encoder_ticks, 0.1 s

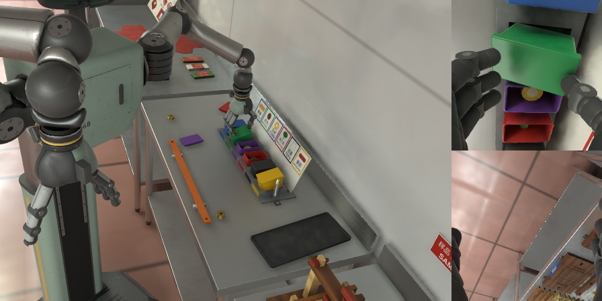R joints -15 147 35 100 -84 55 40, 455 -310 549, 0 0 -100, 0 100 0, 126, tips 0 -75 145, 23 74 147, 0 74 147, -23 74 147. L joints 89 128 -111 99 -64 -7 -58, 104 700 108, 2 9 -100, 47 88 9, 58, tips 0 43 145, 23 -33 146, 0 -33 146, -23 -33 146. Torso joints 817. Base. Camera 961 -611 1101, -46 67 -58, 77 63 11
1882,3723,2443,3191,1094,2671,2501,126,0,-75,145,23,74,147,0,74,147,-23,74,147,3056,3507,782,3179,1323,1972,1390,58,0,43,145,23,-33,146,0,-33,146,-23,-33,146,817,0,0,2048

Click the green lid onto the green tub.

1882,3723,2442,3191,1093,2671,2500,126,0,-75,145,23,74,147,0,74,147,-23,74,147,3055,3503,774,3176,1316,1984,1389,60,0,41,146,23,-37,147,0,-37,147,-23,-37,147,817,0,0,2048
